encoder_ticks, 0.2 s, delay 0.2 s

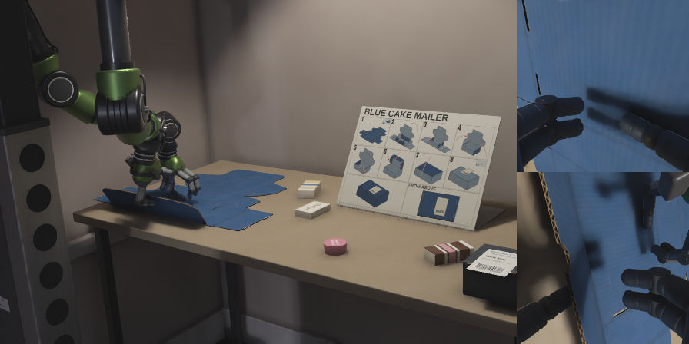R joints -39 -15 94 15 -79 35, 342 -3 845, 52 18 -84, 86 -11 51, 38, tips 0 -30 131, 12 25 131, -12 25 131. L joints -21 11 58 -13 -69 -64, 482 26 793, 7 -48 -87, 5 88 -48, 32, tips 0 24 127, 12 -25 130, -12 -25 130. Torso joints 798. Base. Camera -941 -1448 1423, 74 62 -26, 62 -78 -7
1603,1878,3120,2223,1150,2448,38,0,-30,131,12,25,131,-12,25,131,1806,2168,2713,1899,1262,1319,32,0,24,127,12,-25,130,-12,-25,130,798,0,0,2048

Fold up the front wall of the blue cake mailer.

1799,1941,3061,2313,1120,2275,31,0,-23,128,12,25,131,-12,25,131,1810,2173,2679,1910,1290,1316,55,0,47,135,12,-25,131,-12,-25,131,797,0,0,2048
